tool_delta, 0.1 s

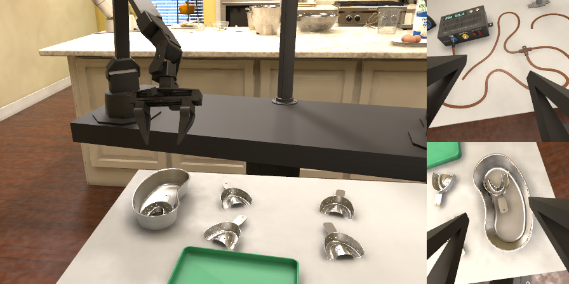R -109 300 755, -5 80 -60, -98 7 17, 66. L 766 214 713, -13 58 -80, -84 37 40, 66. Camera 430, -1 38 93, 100 2 0

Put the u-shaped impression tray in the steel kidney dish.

done
